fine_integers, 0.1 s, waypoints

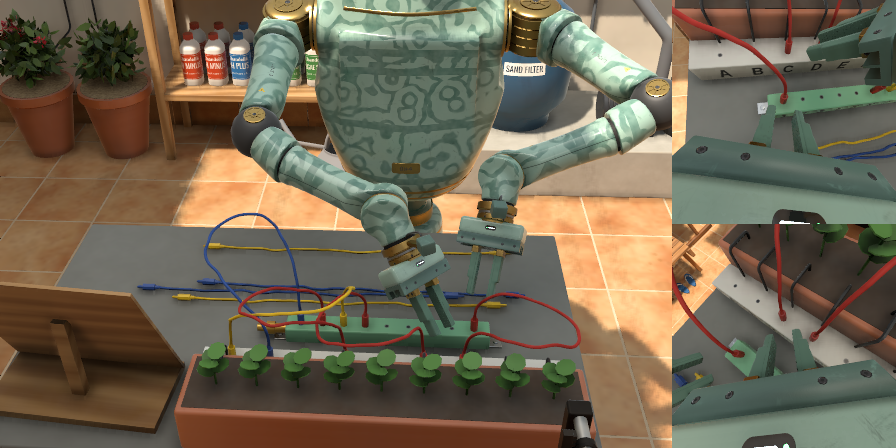R 610 69 95, 47 46 -75, 74 -67 5, 24. L 507 141 89, 65 -17 -74, -31 -95 -5, 24. Base. Camera 1610 26 993, -81 -10 -57, -10 99 -3
60998,6902,9550,-24890,-11239,-9713,2426,50727,14137,8877,28270,-4766,11055,2415,0,0,0

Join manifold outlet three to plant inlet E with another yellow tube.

55967,1497,11957,-25747,-14562,-7426,2503,48438,14317,11253,29631,-8237,8237,2415,0,42,0
